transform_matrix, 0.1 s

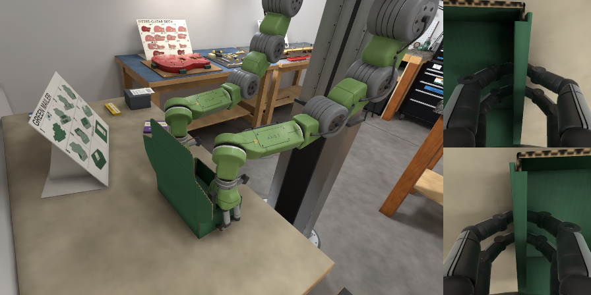R 545 -110 21, 0 0 -100, -4 100 0, 7, tips 18 -8 145, 18 15 144, -18 16 144, -18 -7 145. L 534 127 23, 0 0 -100, -5 100 0, 6, tips 19 12 144, 18 -10 143, -18 -11 143, -18 12 144. Base. Camera 869 490 611, -54 -63 -56, -80 59 9
right matrix: -0.999 -0.037 -0.001 0.545 -0.037 0.999 -0.001 -0.110 0.001 -0.001 -1.000 0.021; gripper: 0.007; thumb: 0.018 -0.008 0.145; index: 0.018 0.015 0.144; middle: -0.018 0.016 0.144; ring: -0.018 -0.007 0.145
left matrix: -0.999 -0.055 0.001 0.534 -0.055 0.999 0.001 0.127 -0.001 0.001 -1.000 0.023; gripper: 0.006; thumb: 0.019 0.012 0.144; index: 0.018 -0.010 0.143; middle: -0.018 -0.011 0.143; ring: -0.018 0.012 0.144
base: 0.000 0.000 0.000

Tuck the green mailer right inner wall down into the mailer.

right matrix: -0.999 -0.037 -0.005 0.544 -0.037 0.999 0.002 -0.109 0.005 0.002 -1.000 0.021; gripper: 0.009; thumb: 0.018 -0.008 0.144; index: 0.018 0.017 0.143; middle: -0.018 0.017 0.143; ring: -0.018 -0.008 0.144
left matrix: -0.999 -0.054 0.000 0.534 -0.054 0.999 -0.002 0.127 0.000 -0.002 -1.000 0.021; gripper: 0.009; thumb: 0.019 0.013 0.144; index: 0.018 -0.012 0.143; middle: -0.018 -0.013 0.143; ring: -0.018 0.013 0.144
